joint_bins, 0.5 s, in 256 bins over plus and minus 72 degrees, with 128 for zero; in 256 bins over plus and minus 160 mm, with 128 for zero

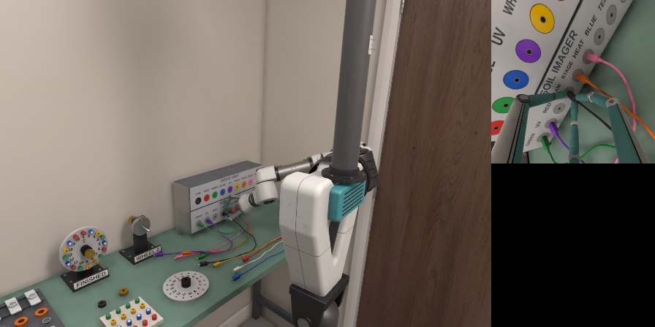R joints 69 72 -89 108 -157 43 74, 643 -378 56, 80 -8 -60, -60 6 -80, 17, tips 0 -22 199, 9 7 201, -7 7 201. Torso joints 400. Base. Camera -272 614 716, 61 -74 -29, -77 -64 2

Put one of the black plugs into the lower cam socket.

126 130 129 133 126 130 130 29 128 128 128 123 122 124 133 120 123 128 128 128 128
